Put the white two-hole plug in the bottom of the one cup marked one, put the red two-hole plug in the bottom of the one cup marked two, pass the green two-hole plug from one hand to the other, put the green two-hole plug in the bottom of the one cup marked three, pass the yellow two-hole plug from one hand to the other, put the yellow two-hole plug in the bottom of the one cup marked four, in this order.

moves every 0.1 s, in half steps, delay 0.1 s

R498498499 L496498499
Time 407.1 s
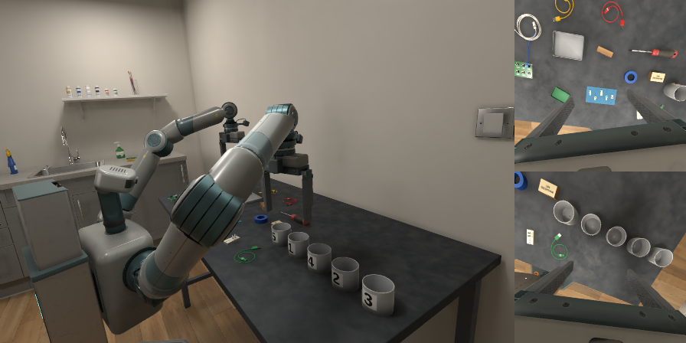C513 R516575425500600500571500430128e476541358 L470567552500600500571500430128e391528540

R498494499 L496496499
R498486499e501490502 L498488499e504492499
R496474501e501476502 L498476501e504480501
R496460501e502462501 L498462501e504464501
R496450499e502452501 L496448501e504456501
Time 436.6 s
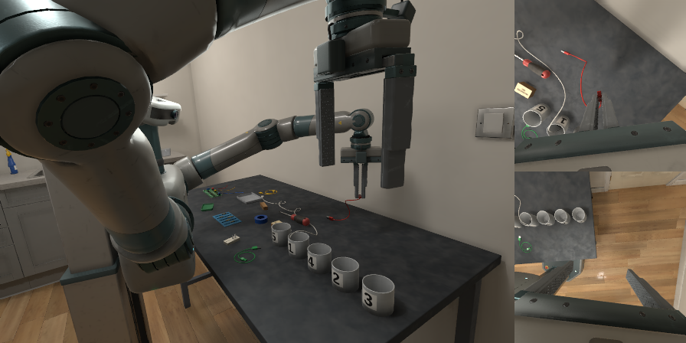C513 R532525340500600500529500404128e465491300 L585584470500600501594501465010e509525512

L454528343498560499500
L441532346500560500500
L431536352500560500500
L421538360500562500500e505510441
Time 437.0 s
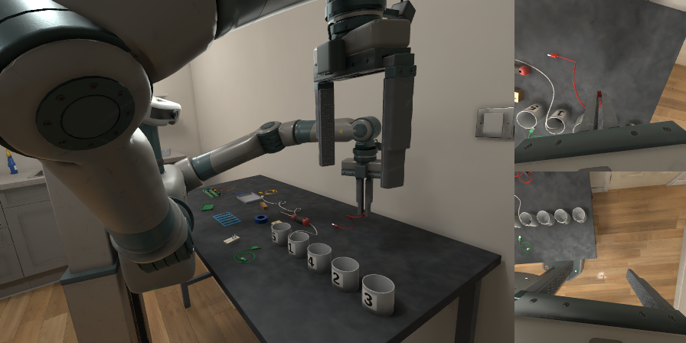C513 R532525340500600500529500404128e465491300 L577589444500600501576500435010e512527500

L411540367498562501500e504508445
L401540373498560501500
L396538384498558501500
L408532408499548502500
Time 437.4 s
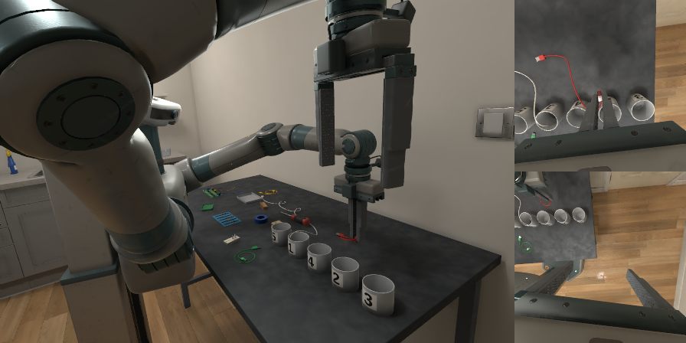C513 R532525340500600500529500404128e465491301 L562596421501600501548500412010e512528491

L428524434499536502500
L456512464499522502500
L477504484
hold
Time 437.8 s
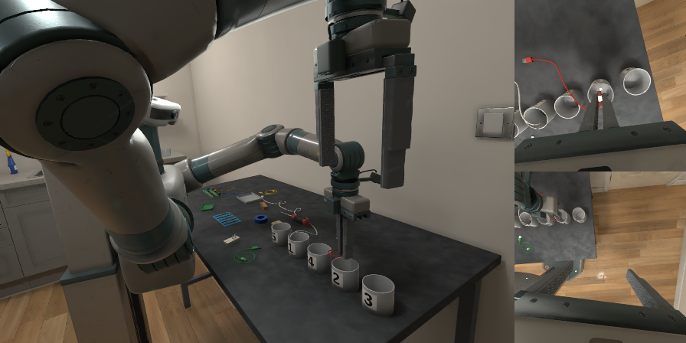C513 R532525340500600500529500404128e465491301 L551600410500600501529501404010e512529486

hold
hold
L498512501498496499500
L498526501498490499500
L498538501498470499500
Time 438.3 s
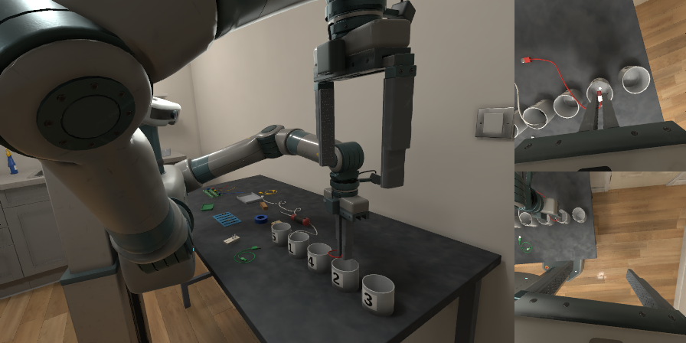C513 R532525340500600500529500404128e465491301 L551601410500600500529501404010e513529486

L498542499500450500500
L498540499501432498500
L498538499501422498500
L498534499498418499500
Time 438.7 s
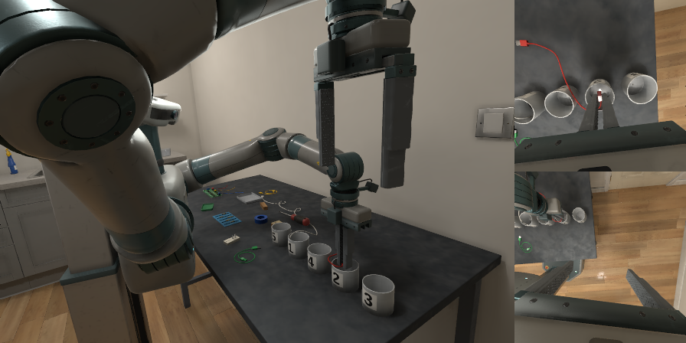C513 R532525340500600500529500404128e465491301 L551608410500600500551500414010e513532486

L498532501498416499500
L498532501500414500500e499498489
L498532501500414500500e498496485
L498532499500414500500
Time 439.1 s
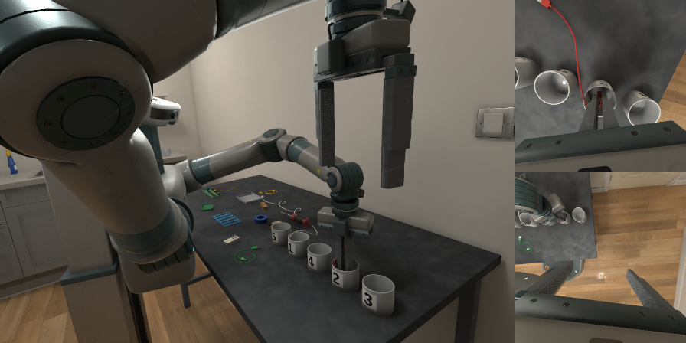C513 R532525340500600500529500404128e465490301 L551614410500600500585500448010e513532485

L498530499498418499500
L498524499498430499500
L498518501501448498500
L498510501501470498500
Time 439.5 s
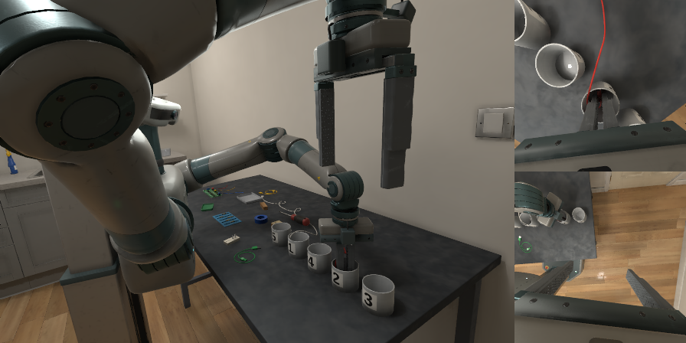C513 R532525340500600500529500404128e465491301 L551619409500600500600500493010e513532483

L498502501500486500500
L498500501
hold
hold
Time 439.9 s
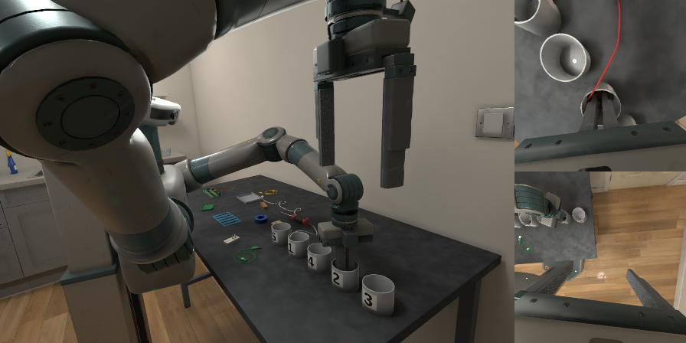C513 R532525340500600500529500404128e465491301 L551621409500600500600500507010e513531483

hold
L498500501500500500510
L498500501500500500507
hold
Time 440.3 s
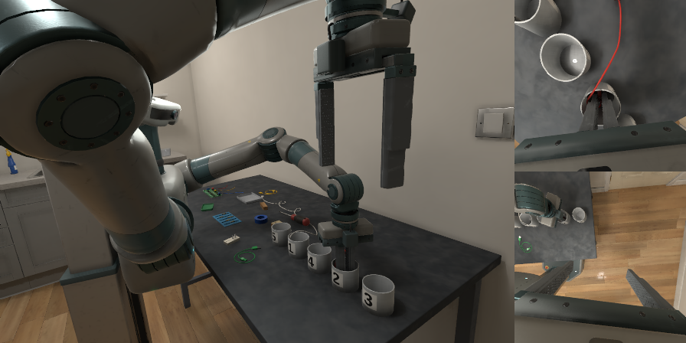C513 R532525340500600500529500404128e465491301 L551621409500600500600500507018e513531483

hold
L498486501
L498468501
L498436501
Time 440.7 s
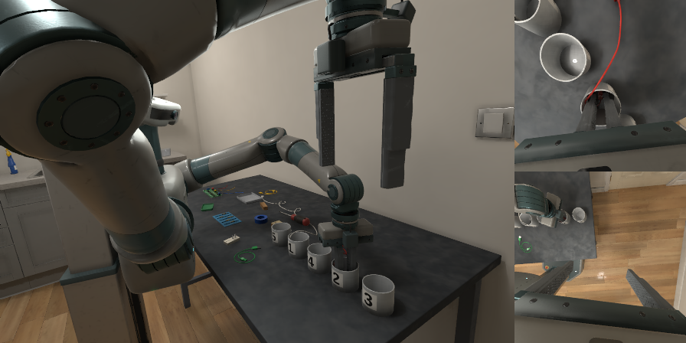C513 R532525340500600500529500404128e465491301 L551621409500600500600500507017e513531483

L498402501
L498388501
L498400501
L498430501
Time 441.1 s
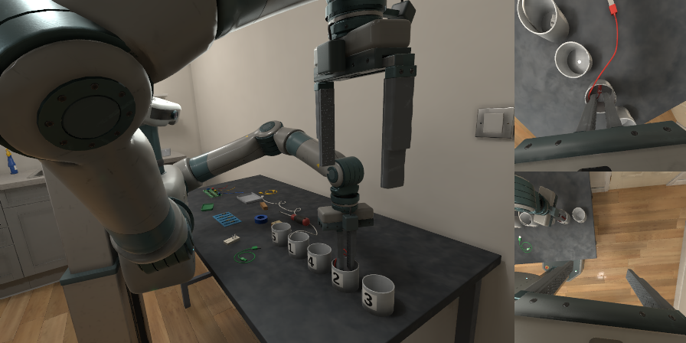C513 R532525340500600500529500404128e465491301 L551607409500600500600500507017e511525483

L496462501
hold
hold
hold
